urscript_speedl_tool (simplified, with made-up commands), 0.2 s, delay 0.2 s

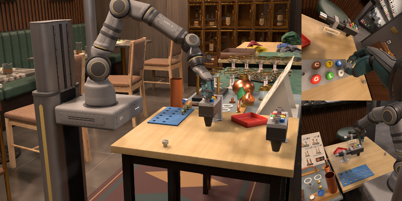R 203 349 1385, 0 100 1, 37 1 -93, 15, tips 13 25 104, 21 52 106, 5 53 105. Base. Camera 488, -1 25 97, 100 3 0

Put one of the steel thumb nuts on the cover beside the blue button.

speedl(in_tool([-0.001, -0.001, -0.001, 0.02, 0.01, 1.72]), a=5)
rq_move(254)
set_thumb([-0.005, -0.013, 0.004])
set_index([0.002, 0.010, 0.003])
set_middle([0.000, 0.007, 0.004])
set_base([0.000, 0.000, 0.00])
